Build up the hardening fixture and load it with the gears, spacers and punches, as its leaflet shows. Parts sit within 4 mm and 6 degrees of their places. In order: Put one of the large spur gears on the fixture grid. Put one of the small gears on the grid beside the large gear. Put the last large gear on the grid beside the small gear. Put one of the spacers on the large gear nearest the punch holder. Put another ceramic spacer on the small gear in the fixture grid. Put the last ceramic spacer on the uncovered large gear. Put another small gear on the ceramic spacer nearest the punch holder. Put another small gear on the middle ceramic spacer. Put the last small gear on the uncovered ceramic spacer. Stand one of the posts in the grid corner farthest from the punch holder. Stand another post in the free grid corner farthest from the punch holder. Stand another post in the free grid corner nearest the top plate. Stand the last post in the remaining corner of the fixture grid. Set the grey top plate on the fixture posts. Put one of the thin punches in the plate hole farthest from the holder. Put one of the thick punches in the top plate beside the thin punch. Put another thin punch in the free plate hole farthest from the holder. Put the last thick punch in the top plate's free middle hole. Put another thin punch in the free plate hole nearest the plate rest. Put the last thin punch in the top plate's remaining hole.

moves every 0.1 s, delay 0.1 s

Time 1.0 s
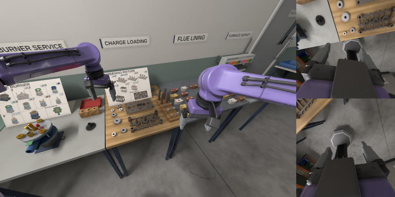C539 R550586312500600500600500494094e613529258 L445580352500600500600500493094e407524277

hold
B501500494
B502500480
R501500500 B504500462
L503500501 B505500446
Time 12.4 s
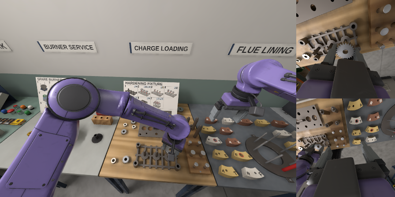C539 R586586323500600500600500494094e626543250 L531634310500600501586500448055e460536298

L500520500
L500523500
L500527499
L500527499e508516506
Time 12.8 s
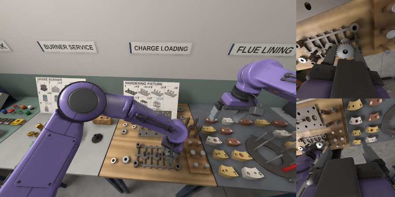C539 R586586323500600500600500494094e626543250 L531642310500600500586500448055e463539299

L500523500e506515506
L499517500e504511504
L499510500e503506502
Le501502500
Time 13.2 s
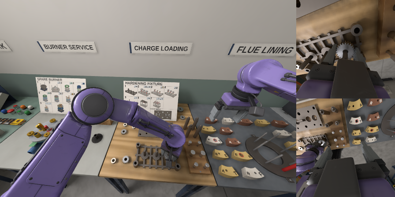C539 R586586323500600500600500494094e626543250 L531651309500600500586500448055e465544301

hold
hold
hold
L500500500499500500510
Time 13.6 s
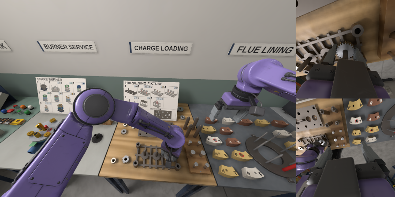C539 R586585323500600500600500494094e626543250 L531651310500600501586500448055e466545301

hold
hold
hold
L500499500
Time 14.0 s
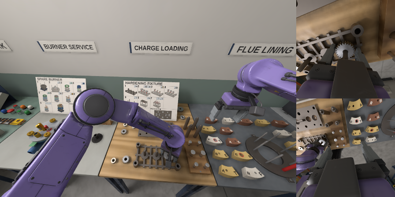C539 R586585323500600500600500494094e626543250 L531651310500600500586500448065e465545301

L500489500
L500478500
L500468500
L499464499
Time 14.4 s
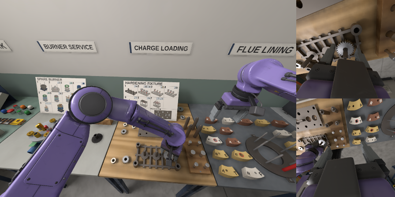C539 R586585323500600500600500494094e626543250 L531647310500600500586500448065e464543300

L497467500
L491472499500501500500
L475481498500504500500e473486499
L459486498500507500500e459486501
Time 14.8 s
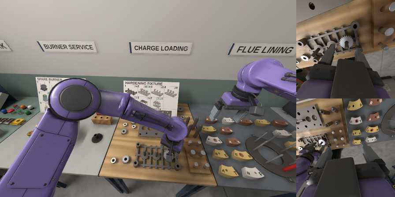C539 R586585323500600500600500494094e626543250 L529636309500600500585500448065e460536298

L444493497500511500500e448489501
L435498496500513501487e442492499
L432503496499515501500
L431506496499515501500
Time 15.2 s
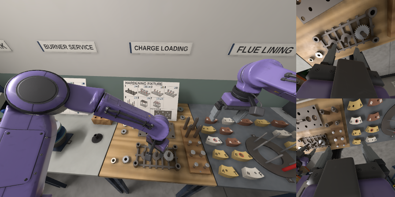C539 R586586323500600500600500494094e626543250 L510633308501600501577500437052e443532298

L432510496499515501500e438504491
L433512496500515501500e439508488
L436516495500514501500e442513487
L442519496500512501500
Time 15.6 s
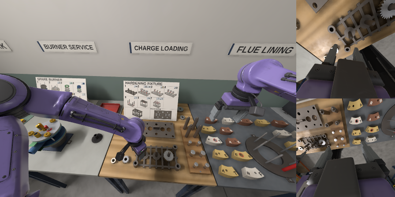C539 R586586323500600500600500494094e626543250 L486636307501600500564500424052e421533295

L457519497500509501500
L473516498
L487511499
L495507500
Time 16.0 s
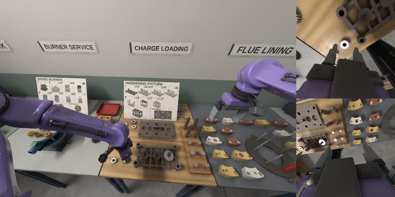C539 R586586323500600500600500494094e627543250 L473642306501600500557500418052e407537291

hold
hold
hold
L499512499
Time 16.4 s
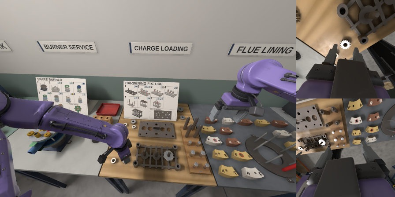C539 R586586323500600500600500494094e626543250 L471644306500600500556500417052e406538291

L498523499e504512511
L498529499
L499526500
L500518500
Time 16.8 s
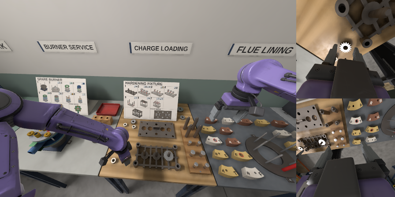C539 R586586323500600500600500494094e626543250 L470651306500600500557500418052e407541294

L500511500
hold
hold
hold
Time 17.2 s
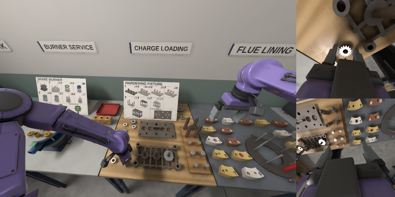C539 R586586323500600500600500494094e626543250 L470655306500600500557500418052e409544297

L500500500500501500460
L500500500500501500460
L500500500500500500460
hold
hold
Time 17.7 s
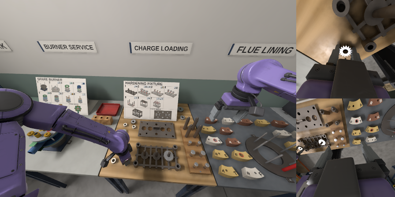C539 R586586323500600500600500494094e626543250 L470655306500600500556500417038e409544297

hold
L502487500
L507474501500501500500e496489491
L520462502
L533458503500502500500
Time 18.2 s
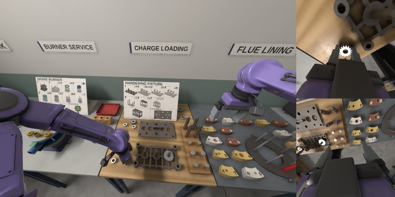C539 R586586323500600500600500494094e626543249 L471652306500600500556500417038e409542295

L546459504
L555464505499503500500e537486507
L560471506e543492511
L562477506500503499500e546497512
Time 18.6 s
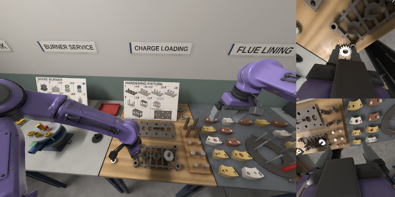C539 R586586323500600500600500494094e626543250 L486637308499600500554501416038e418534295

L560485506
L556493505500502499500
L542501504
L527506503500501499500
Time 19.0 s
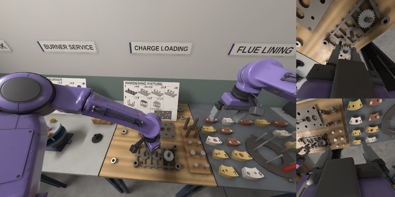C539 R586586323500600500600500494094e626543250 L507631310499600500552500414038e435534299

L512507502
L504505501
hold
hold
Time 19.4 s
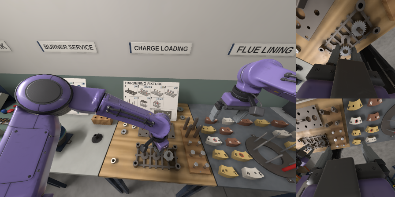C539 R586586323500600500600500494094e626543250 L514633310500600499551500414038e442536300

hold
L500509500
L500517500e504510506
L499522500
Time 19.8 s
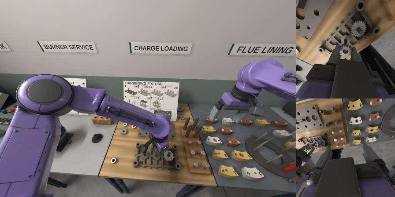C539 R586586323500600500600500494094e626543250 L514634310500600500551500414038e442536301

L499521501
L500523500
L500527500
L500528499e509515507
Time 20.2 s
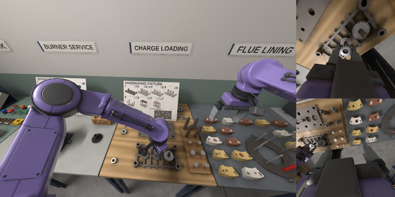C539 R586586323500600500600500494094e626543250 L514642310500600499551499414038e445540303

L500524500e507514506
L499517500e505510504
L500510500e504505502
L500504500e501502501
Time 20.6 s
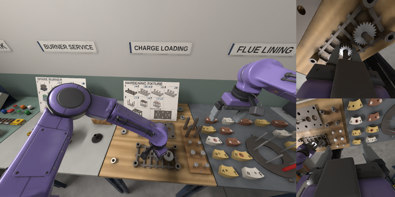C539 R586586323500600500600500494094e626543250 L514651310500600499551499414038e448545305

hold
hold
hold
L500500500
L500500500500500500500
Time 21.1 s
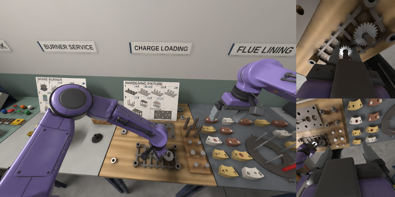C539 R586586323500600500600500494094e626543250 L514652311500600500551500414038e448545305

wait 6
L500500500500500500510
L500500500500500500509
hold
hold
hold
hold
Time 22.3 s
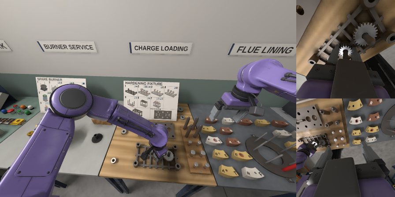C539 R586586323500600500600500494094e626543250 L514652311500600500551500414047e448545305

R500499501 L500497500
R499497508 L500488500
R497497518501499500500 L499477500
R495504535503497500500 L499468500
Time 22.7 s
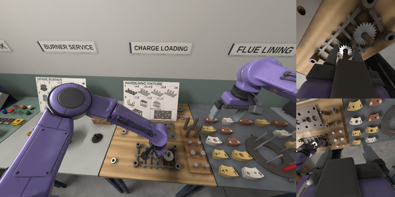C539 R586585324500600500600500494094e626542250 L514649311500600500551500414047e448544305

R493513549506495500500 L498463500e485483492
R493522559509494500500 L495457501e481482490
R493527563511492500500 L489453503e474480488
R493530563512492500500 L477451506e464479484
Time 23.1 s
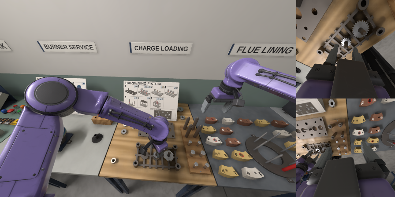C539 R584590341500600507600500500094e621540260 L513635311500600500551500414047e443538302

R492532561513491500476 L463453510e454482482
R491534560513492501500 L451458513e446487480
R491535559513492501500 L444464515e443492478
R492537558513492501500 L440471516e443498476
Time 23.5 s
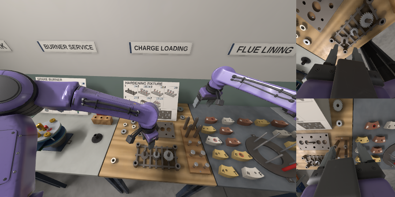C539 R581601363498598520599500510070e615545273 L500619315500600500551500414047e427531296

R492540557513491502500 L438475516e444503474
R492542555512491502500 L436480517e446508473
R492543553512491502500 L435483517e449512472
R492546550512492502500 L434486518e453517473
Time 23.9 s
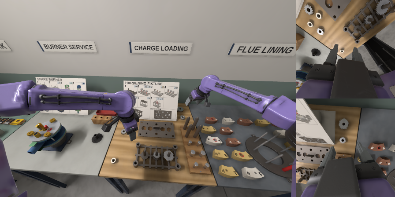C539 R578616383492594533598501521070e609554284 L478610320501600500551500414047e407532287

R492548547512492503500 L434489517e456520472
R493550541511493503500 L433491518e460522472
R494548534510494503500 L434493518e464524473
R496539523 L435495517
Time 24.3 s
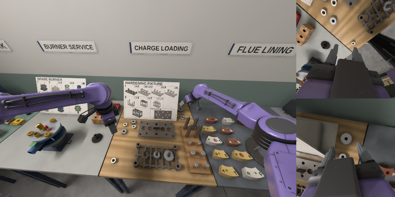C539 R575633399486589543595501530070e601567294 L455606327501600500551500414047e390539276

R497527513504498501500 L439498516
R499515506 L452499512
R500507503 L466500508
R500503501 L481500505
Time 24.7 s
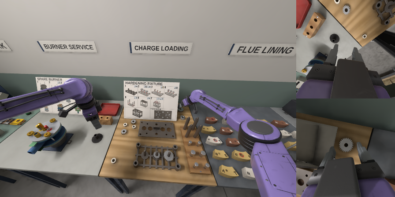C539 R574642404483587547594501533070e596576297 L435605332501600500551500414047e381547268

L491500503
L496501502
hold
hold
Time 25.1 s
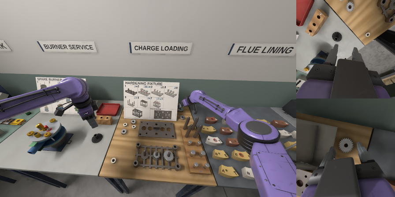C539 R574643404483587547594501533070e595576297 L431605333500600500551500414047e379548267

hold
hold
R499511504500500499500
R497521507
R496528508
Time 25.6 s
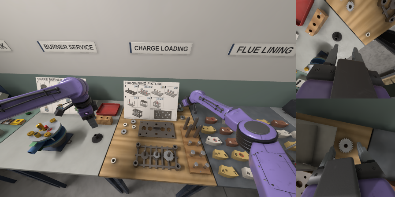C539 R573645405484587547594500533070e594577298 L431605333500600500551500414047e379549267

R497526507
R498519505
R499511503 L500499499
hold
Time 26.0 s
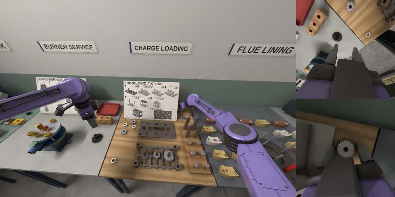C539 R573653407484587547594500533070e587584300 L431605333500600500551500414047e379548267

hold
hold
R500500500500500500460
R501500500500500500460
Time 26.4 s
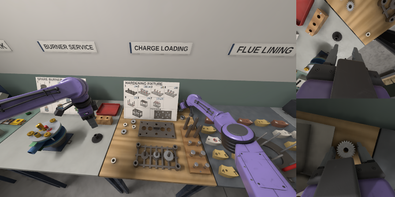C539 R572654408484587547594500533070e585585300 L431605333500600500551500414047e379549267

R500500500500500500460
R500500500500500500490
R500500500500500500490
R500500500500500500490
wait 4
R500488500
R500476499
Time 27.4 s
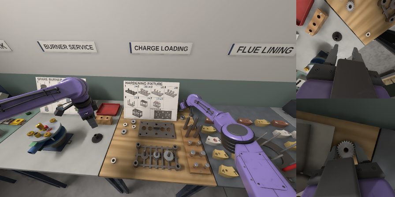C539 R572654408484587547594500533055e585585300 L431605333500600500551500414047e379548267

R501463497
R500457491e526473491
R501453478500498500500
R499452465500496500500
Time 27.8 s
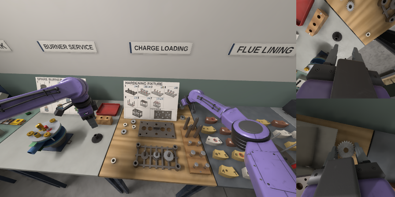C539 R572642406484587547594500533056e591578299 L431605333500600500551500414047e379549267

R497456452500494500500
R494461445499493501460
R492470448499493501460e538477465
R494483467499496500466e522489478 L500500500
